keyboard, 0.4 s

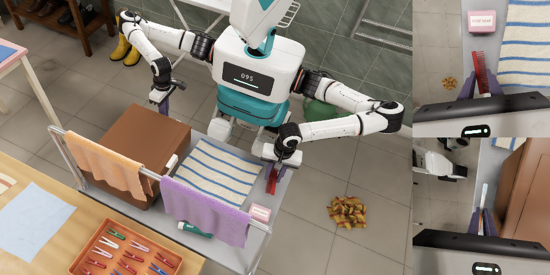R -140 1021 890, -2 100 -5, -44 -5 -90, 10. L 286 1017 599, 0 100 0, -96 0 26, 32. Base. Camera 1066, 3 79 61, 100 -4 0

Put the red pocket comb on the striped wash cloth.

R> d10 r4 s4 i1 x2 L> a34 r1 w7 q15 x3
